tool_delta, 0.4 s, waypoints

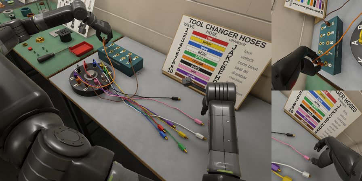R 280 542 410, -2 100 2, 59 -1 81, 30, tips 15 24 124, 24 69 125, 6 69 125, -10 41 66, -21 39 60. L -176 521 884, -8 94 34, -100 -6 -6, 7, tips 15 -33 124, 25 -54 126, 6 -56 124, -11 -43 56, -22 -42 51. Base. Camera 645, 0 73 68, 100 0 0

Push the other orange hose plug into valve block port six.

R494499501501497499501t500500500i500500500m500500500r500500499l500500499 L500500500500500500493t502490497i498508497m500502499r500500500l501501500 B500500500
